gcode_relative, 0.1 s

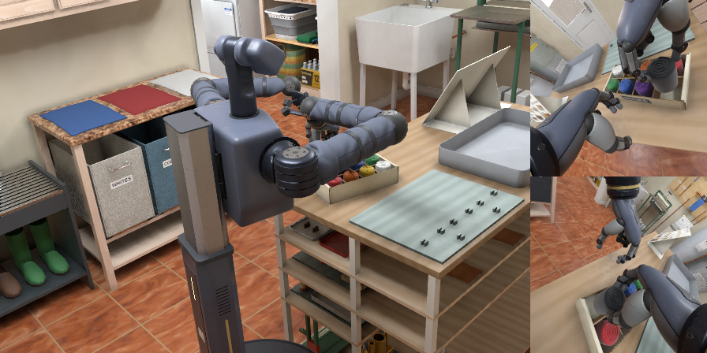R 420 203 152, 0 0 -100, 83 56 0, 46, tips 15 15 124, 24 77 126, 6 77 125, -10 42 56, -22 42 51. L 485 318 133, 0 0 -100, -66 75 0, 56, tips 15 -11 125, 24 -82 125, 6 -82 125, -10 -40 66, -21 -39 60. Base. Camera -542 -1297 973, 39 80 -45, 87 -48 -9

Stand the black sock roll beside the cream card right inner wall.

T1 G91 G1 X-0.2 Y0.3 Z-13.4 A0.0 B0.0 C0.0 S31.9
